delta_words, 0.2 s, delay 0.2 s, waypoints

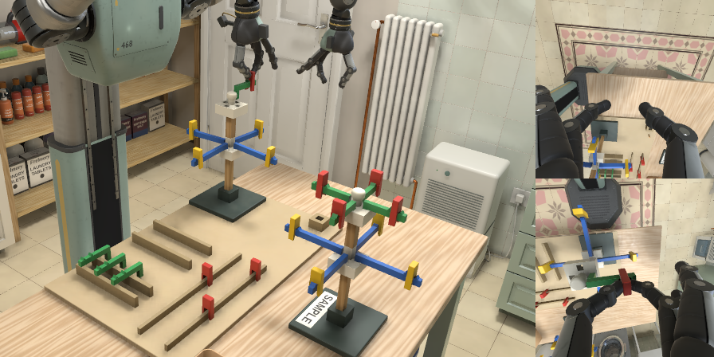R -19 438 1420, 8 99 11, 57 -14 81, 4, tips 0 -9 142, 23 77 145, 0 12 145, -23 78 146. L 217 500 1594, -1 100 0, 82 0 -57, 40, tips 0 30 145, 23 -101 130, 0 -28 147, -23 -100 131. Base. Camera 795, 3 46 89, 100 -6 0

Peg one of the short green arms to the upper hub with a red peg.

R down 1 near 4 tipaway 0 close 4t500536473i500500500m500445447r500500500 L near 1 tipaway 0 close 1t500500500i500498499m500500500r500497497 B500500500
